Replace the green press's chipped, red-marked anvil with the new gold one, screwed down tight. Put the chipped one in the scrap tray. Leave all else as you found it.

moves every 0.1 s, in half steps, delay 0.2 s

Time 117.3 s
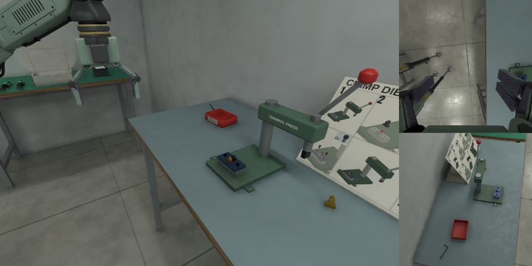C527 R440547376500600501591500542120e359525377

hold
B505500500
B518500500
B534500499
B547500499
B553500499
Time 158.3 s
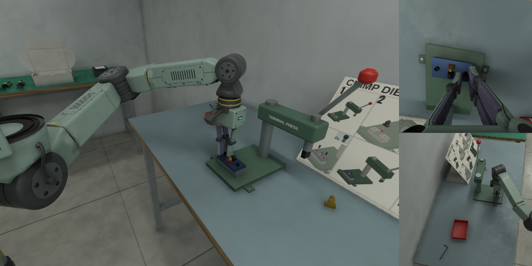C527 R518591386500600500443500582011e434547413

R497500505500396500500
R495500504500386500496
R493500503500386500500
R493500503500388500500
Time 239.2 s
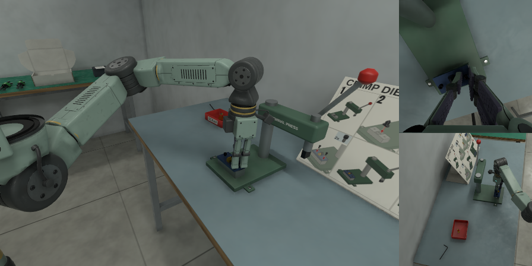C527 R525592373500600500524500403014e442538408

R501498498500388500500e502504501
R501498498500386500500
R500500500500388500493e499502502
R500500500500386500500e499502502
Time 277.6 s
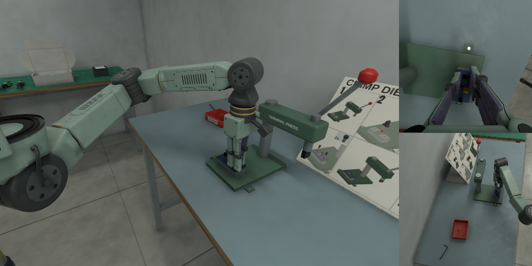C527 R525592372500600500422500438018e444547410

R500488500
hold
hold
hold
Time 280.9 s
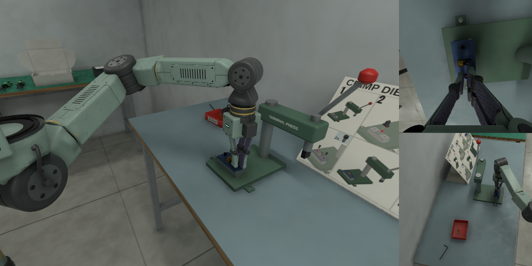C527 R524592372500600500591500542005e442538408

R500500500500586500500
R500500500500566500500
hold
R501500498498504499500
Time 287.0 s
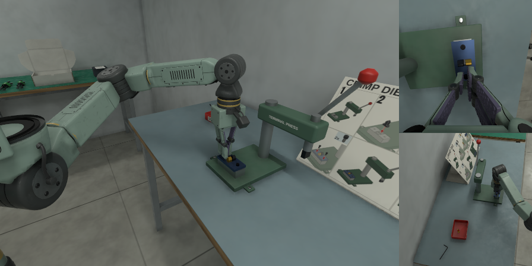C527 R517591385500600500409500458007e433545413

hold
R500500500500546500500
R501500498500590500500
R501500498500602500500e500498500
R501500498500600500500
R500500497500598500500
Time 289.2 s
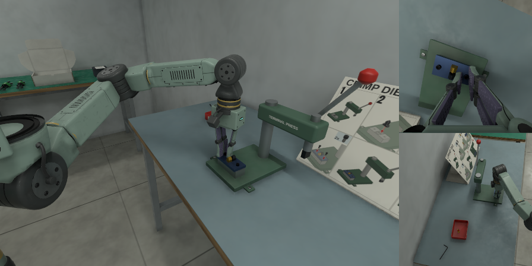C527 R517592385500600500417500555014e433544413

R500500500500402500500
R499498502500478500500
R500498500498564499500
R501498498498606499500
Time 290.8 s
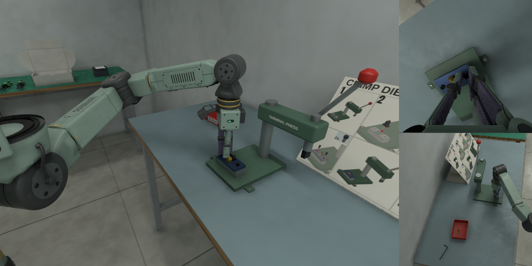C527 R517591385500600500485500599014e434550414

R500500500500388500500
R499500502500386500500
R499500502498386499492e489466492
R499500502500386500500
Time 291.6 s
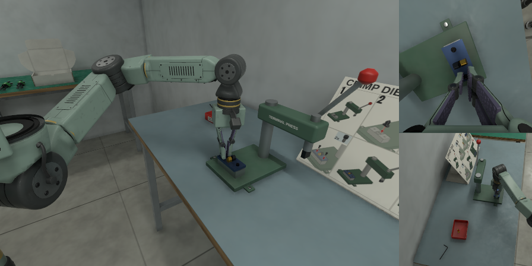C527 R517591385500600500402500478008e431538411

R500500500500500500497
hold
hold
R500500500500548500500
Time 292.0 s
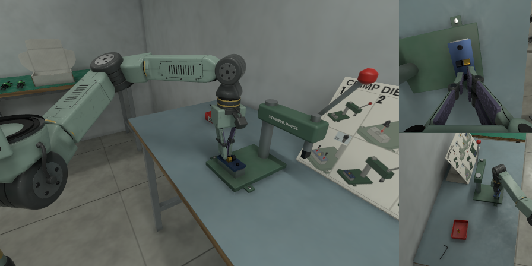C527 R517591385500600500406500466007e431537411

R501500498500594500500
R501500498500610500500
R501500498500614500500
R498498499500612500500
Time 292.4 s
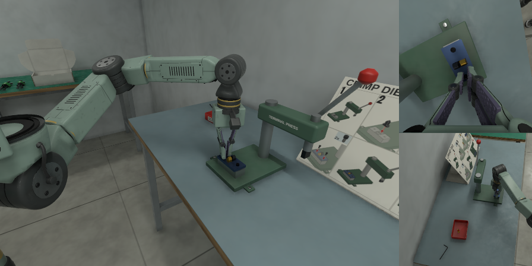C527 R517592385500600500400500499007e431540411

R498498499500612500500
R498498499500614500500
R498498499500612500500
R498498499500612500500
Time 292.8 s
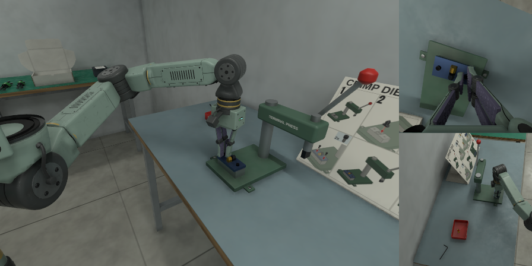C527 R517592385500600500433500574006e433546413

R498498499499598502508
R500498500499520502500
R500500500500436500500
R500500500500394500500
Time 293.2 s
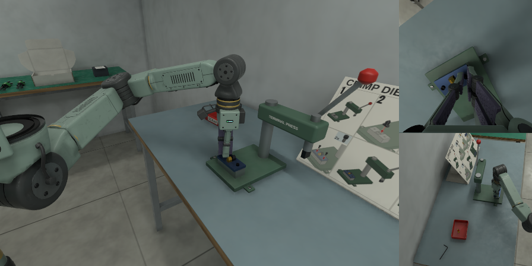C527 R517592385500600500505500600007e434552414

R502500501500388500500
R502500501500386500500
R500500500500386500500
R500500503500386500500
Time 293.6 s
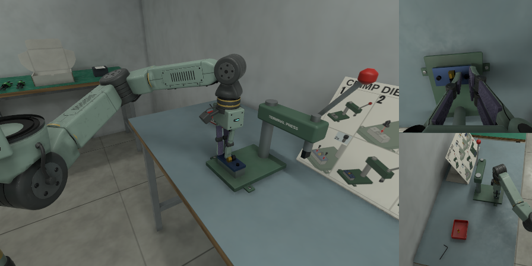C527 R517591385500600500447500585015e433548414

R500500503500388500492e489464492
R499500502501390498500
R500500500501404498500
R501500498498480499500
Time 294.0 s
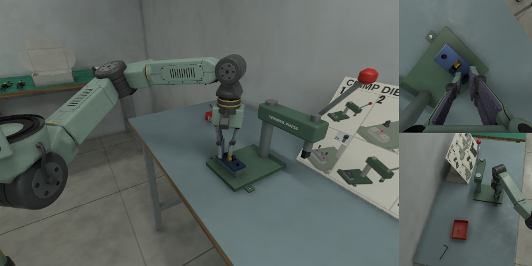C527 R517591385499600500401499516015e432541412

R501500498497562500500
R501500498500606500500
R501500498500616500497
R501500498500612500500
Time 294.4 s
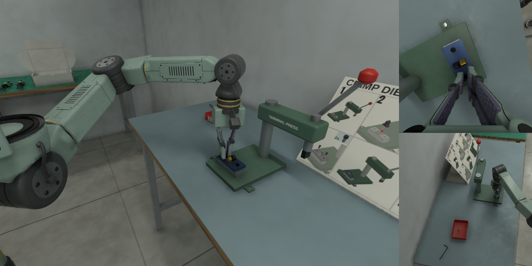C527 R517592385500600500400500498007e431540412

R500498497500612500500
R498498499500612500500
R498498499500612500500
R498498499500614500500
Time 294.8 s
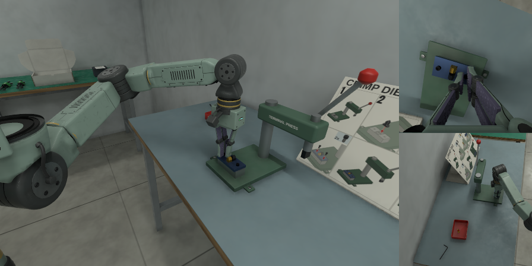C527 R517592385500600500433500574006e433546413

R498498499500596500508
R500498500500520500500e491474496
R500500500500438500500e487450491
R502500501500396500500
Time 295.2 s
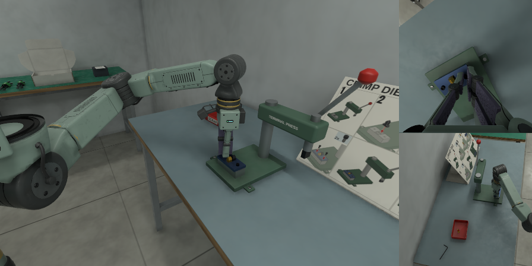C527 R517591385500600500505500600008e434552414

R502500501498388499500
R502500501498386499500
R499500502500388500500e496482495
R499500502500388500500
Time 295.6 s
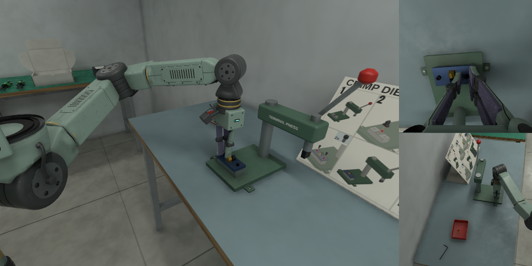C527 R517592385500600500446500584014e432543412

R500500500500386500492
R500500500500386500500e496484495
R500500500500394500500e498496499
R500500503500434500500
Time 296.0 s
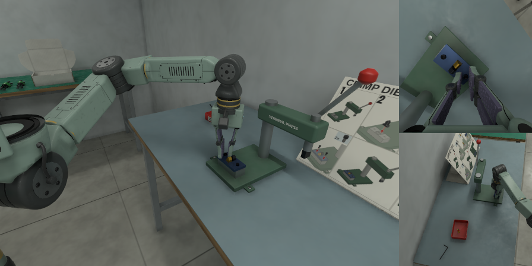C527 R517591385500600500402500517013e431538411

R500500500500474500500
R500500500500496500497
hold
R500500500500508500500
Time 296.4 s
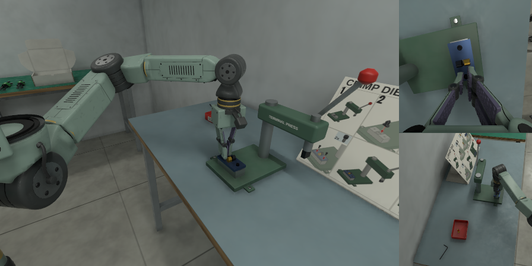C527 R517591385500600500406500467007e431537411

R500500500500546500500
R501500498500588500500
R501500498500608500500
R500500497500614500500
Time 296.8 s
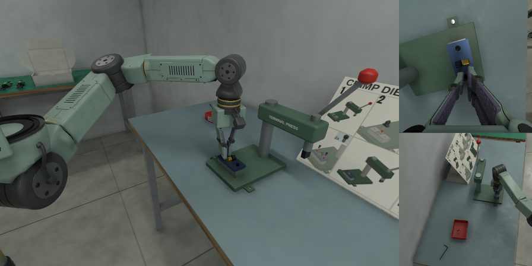C527 R517592385500600500402500480006e431538411

R498500499500614500500
R498500499500614500500
R498500499500612500500
R498500499500614500500e500500500
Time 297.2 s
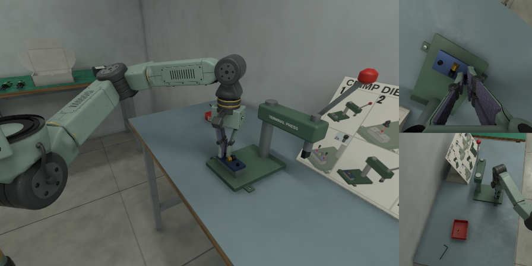C527 R517592385500600500419500559006e433545413

R498500499499612502500
R498500499499596502508
R500498500500520500500
R500500500500436500500e493476495
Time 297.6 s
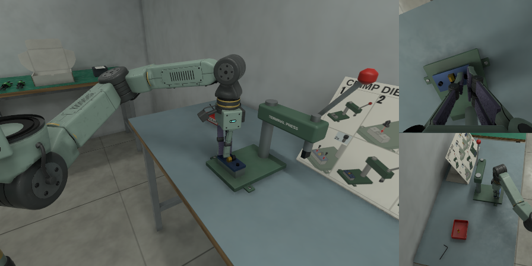C527 R517592385500600500489500599006e433548414

R500500500500396500500
R502500501500386500500
R502500501500386500500
R502498501500386500500
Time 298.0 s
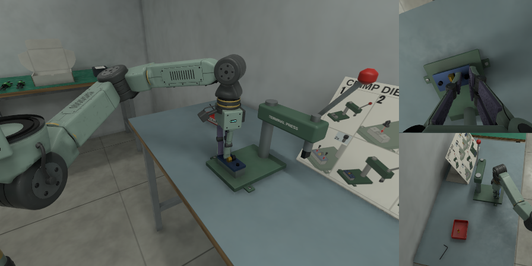C527 R517591385500600500466500594015e432545413

R499500502498388499500
R499500502498388499492
R500500500500386500500e498496499
R502500501500402500500
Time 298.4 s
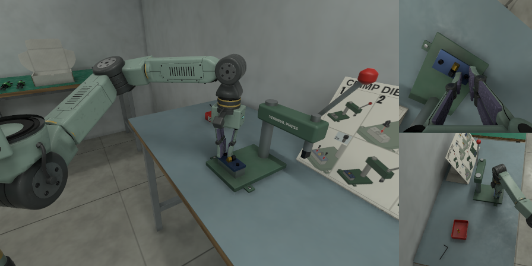C527 R517591385500600500407500537015e431539411

R502500501500478500500
R501500498500566500500
R501500498500606500500
R500500497500612500497e503520507
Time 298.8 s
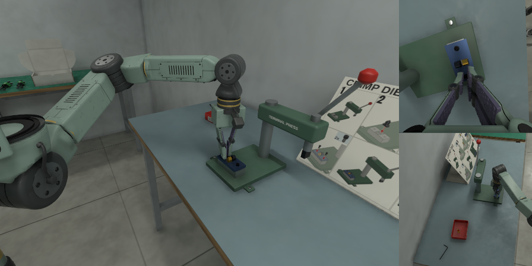C527 R517592385500600500402500482007e431538411

R500500497500612500500
R498500499500612500500
R498500499500614500500
R498500499500612500500
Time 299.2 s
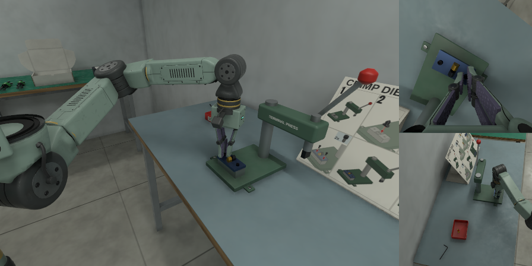C527 R517592385500600500419500558007e432543412

R498500499500614500500
R498500499500600500508
R500500500500522500500
R500500500500434500500
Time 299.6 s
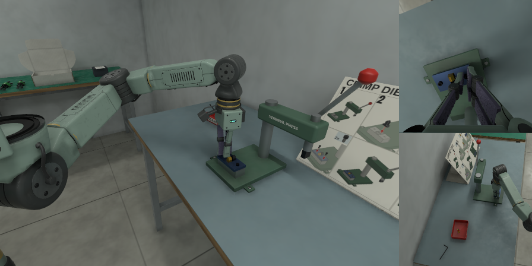C527 R517592385500600500488500599006e433549414

R502500501500394500500
R502500501500388500500
R502500501498386499500e490466493
R500498500498384499500
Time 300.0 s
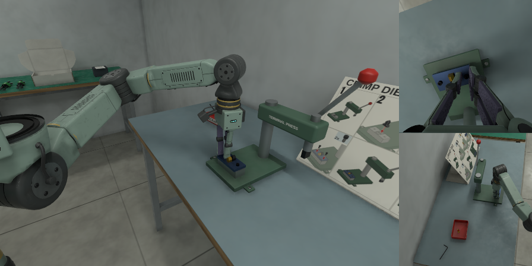C527 R517592385500600501465499594014e433548414

R499498502500388500500
R499500502500390500492
R500500500500386500500
R500500500498394499500e497494498
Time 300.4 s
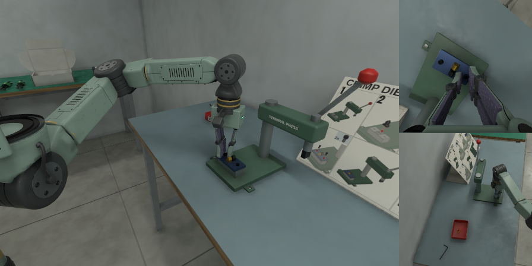C527 R517591385500600500407500538014e432541412

R500500500498434499500e499512504
R500500500500476500500
R500500500500496500497
hold
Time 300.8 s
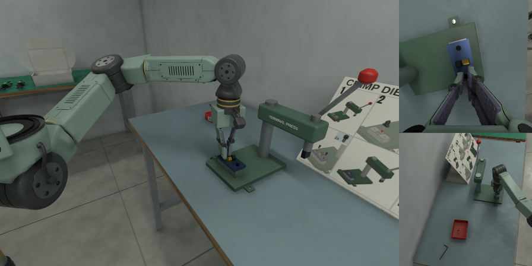C527 R517592385500600500405500468007e431538411

R500500500500508500500
R500500500500548500500
R501500498500590500500
R501500498500608500500
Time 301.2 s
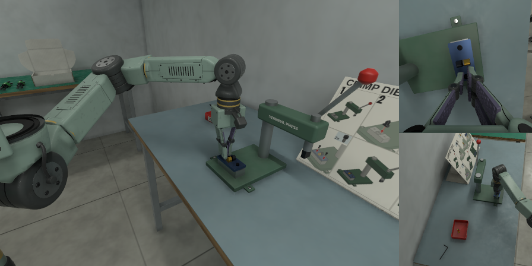C527 R517592385500600500405500469006e431539411

R500500497500610500500
R498500499500614500500
R498500499500612500500
R498500499500612500500e500500500
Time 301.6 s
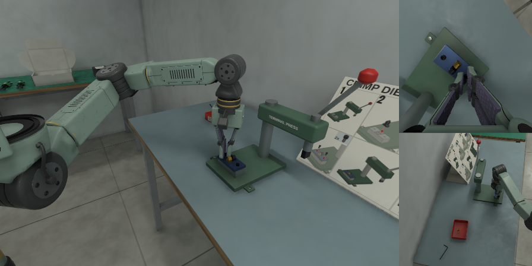C527 R517592385500600500408500540006e432545413

R498500499500612500500
R498500499500612500500
R498500499500600500508e506514502
R500500500500520500500
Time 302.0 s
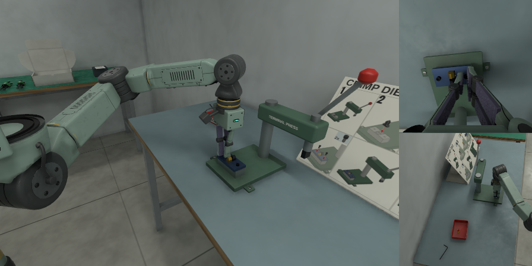C527 R517592385500600500468500595006e433547414

R500500500500436500500
R502500501500394500500
R502500501500388500500
R502498501500388500500
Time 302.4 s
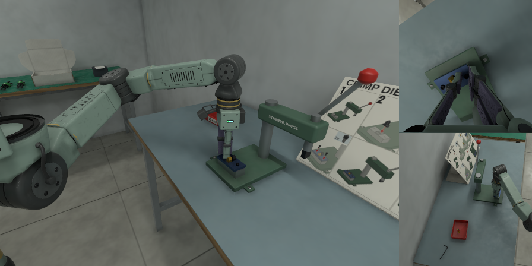C527 R517592385500600500485500599014e433548414

R500500500500388500500
R499500502500388500500
R499500502498386499492
R502498501498388499500e493484495
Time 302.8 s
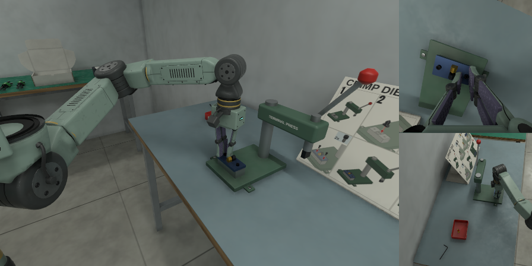C527 R517592385500600500417500556014e432542412

R500500500500402500500e500500500
R500500500500480500500
R501500498500564500500
R501500498500606500497e505522506
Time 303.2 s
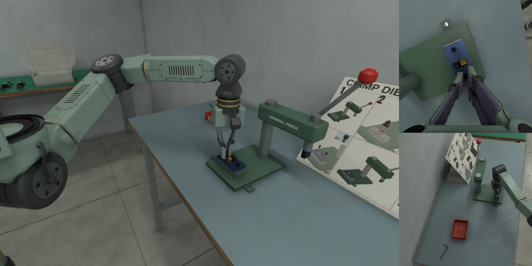C527 R517591385500600500402500479007e431538411

R500500497500614500500
R498500499500612500500
R498500499500612500500
R498500499500614500500
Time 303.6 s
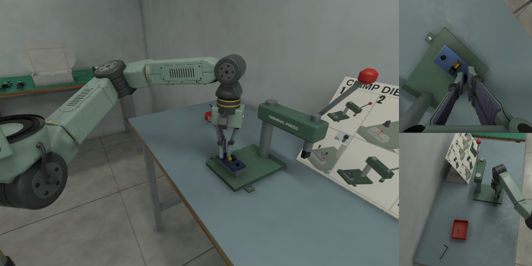C527 R517592385500600500408500540007e432543412

R498500499500612500500
R498500499500612500500
R498500499500600500508
R500500500500520500500
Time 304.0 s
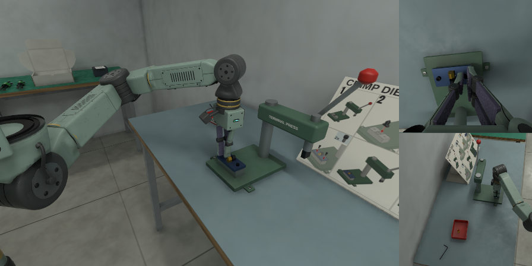C527 R517592385500600500468500595006e433549414

R500500500500436500500e495478497
R502500501500394500500
R502500501500386500500
R502500501498388499500
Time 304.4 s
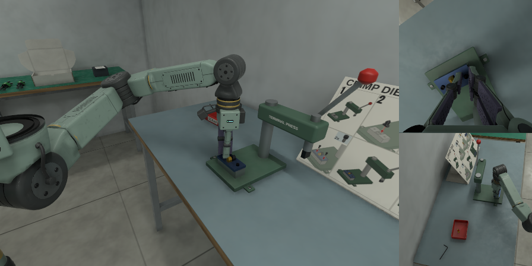C527 R517592385500600500486500599014e434550414

R500498500498384499500
R499500502500388500500
R499500502500388500492
R502500501500386500500
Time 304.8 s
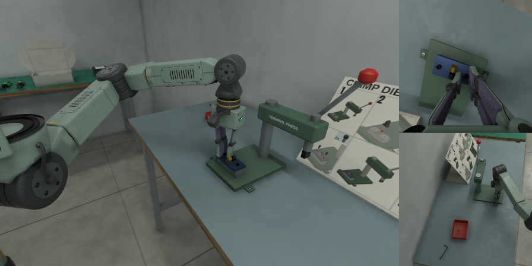C527 R517592385500600500416500555014e432544413

R500498500500394500500
R500500500500432500500
hold
hold
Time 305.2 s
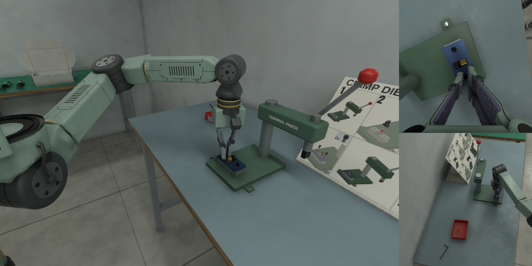C527 R517592385500600500403500477007e431537411

R500500500500500500497
hold
hold
R500500500500548500500
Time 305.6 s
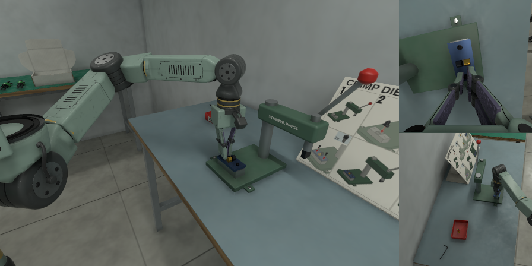C527 R517592385500600500406500467007e431536411

R501500498500594500500
R501500498500610500500
R500500497500612500500
R500500497500610500500
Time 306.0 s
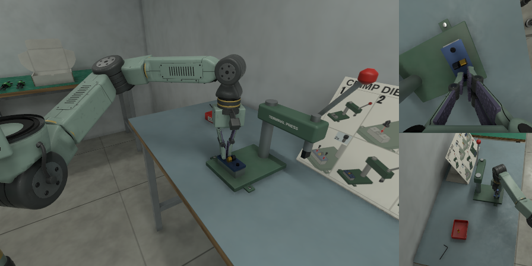C527 R517592385500600500400500499006e431540412

R498500499500612500500
R498498499499614502500
R498498499499612502500
R498498499500614500500
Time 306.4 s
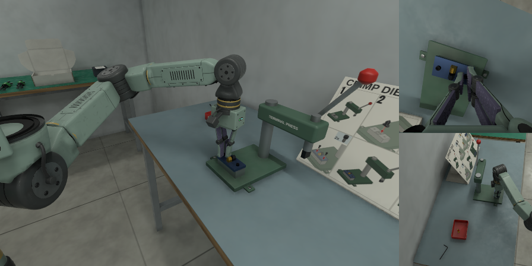C527 R517592385500600501433500574006e433546413

R498498499500596500508
R500498500500520500500
R500498500498436499500
R500500500500394500500e491472496
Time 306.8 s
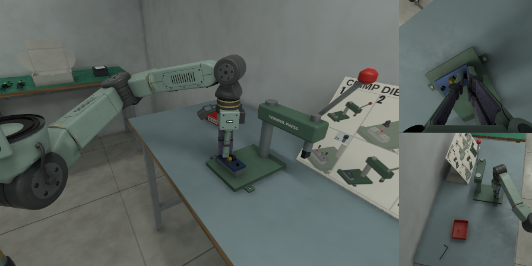C527 R517592385500600500506500600007e434552414

R502502501500388500500
R502500501500384500500
R502500501498386499500
R499500502500386500500
